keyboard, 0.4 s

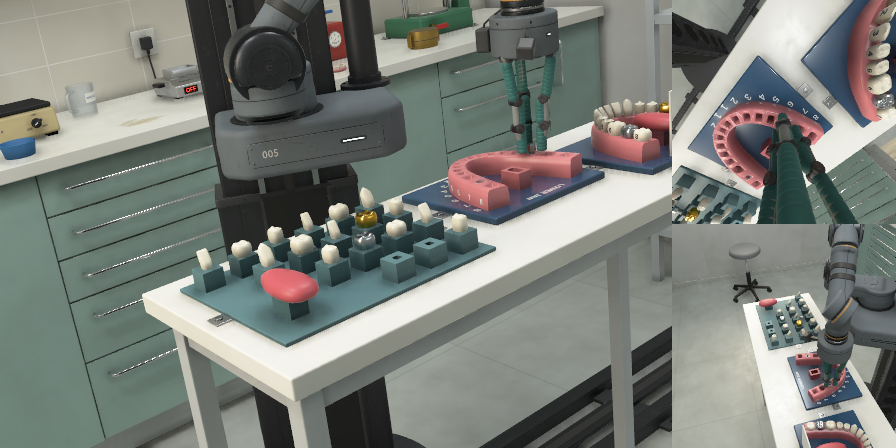R 254 362 1320, -1 100 0, 84 1 54, 19. Base. Camera 390, -5 32 94, 99 14 0

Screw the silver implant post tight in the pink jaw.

> x10
